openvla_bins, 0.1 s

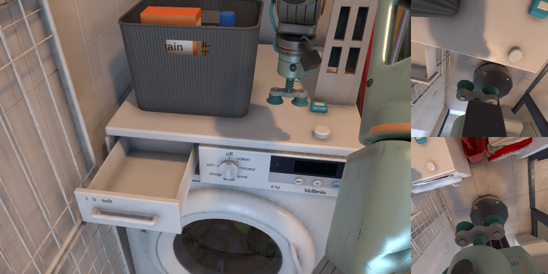R 401 -131 444, 2 82 58, 98 9 -15, 40. L 160 -69 697, 2 82 57, 98 9 -15, 40. Camera 1310, -2 -82 -58

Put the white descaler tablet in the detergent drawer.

128 128 128 128 128 128 255 140 128 138 128 128 128 255
